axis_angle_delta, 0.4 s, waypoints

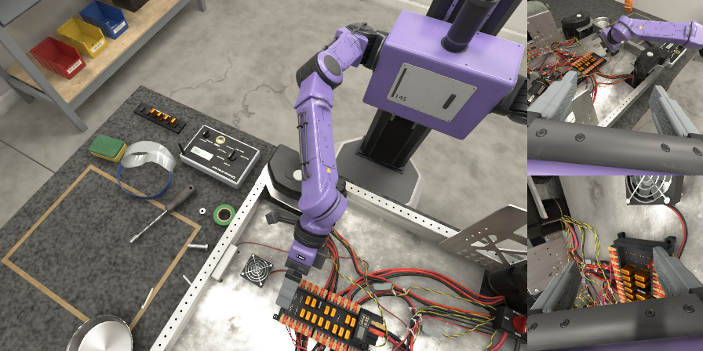R 791 -106 126, 69 5 -72, -72 -6 -69, 94. L 415 192 408, 61 -67 -41, -77 -61 -15, 94. Camera 905 -90 845, -40 -25 -88, -49 87 -2

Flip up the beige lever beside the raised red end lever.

right position: -1.6 0.3 -0.9; rotation: 0.23 -0.70 0.67 0.2
left position: 0.0 -0.1 0.0
